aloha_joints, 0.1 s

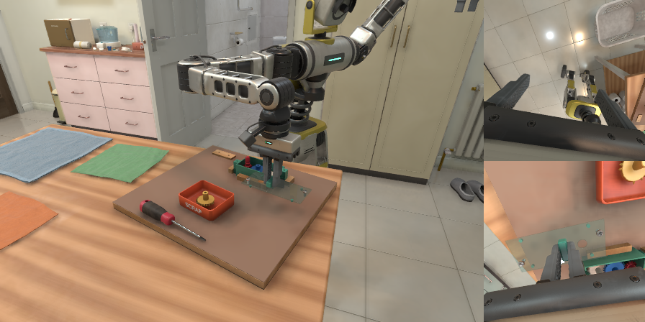R joints 86 99 -84 106 -89 91 -99, 312 -504 1020, 0 0 -100, -96 -28 0, 12. L joints -21 147 49 71 139 -114 28, 386 265 1376, 0 0 -100, 0 -100 0, 110. Torso joints 463. Base. Camera 733 -957 1400, -67 57 -47, 65 76 0
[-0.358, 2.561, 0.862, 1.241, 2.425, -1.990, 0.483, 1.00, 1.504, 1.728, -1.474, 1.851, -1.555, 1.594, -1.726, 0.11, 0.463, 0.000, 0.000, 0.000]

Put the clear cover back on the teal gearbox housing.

[-0.357, 2.562, 0.863, 1.239, 2.425, -1.992, 0.482, 1.00, 1.542, 1.774, -1.462, 1.920, -1.540, 1.644, -1.702, 0.00, 0.462, 0.000, 0.000, 0.000]
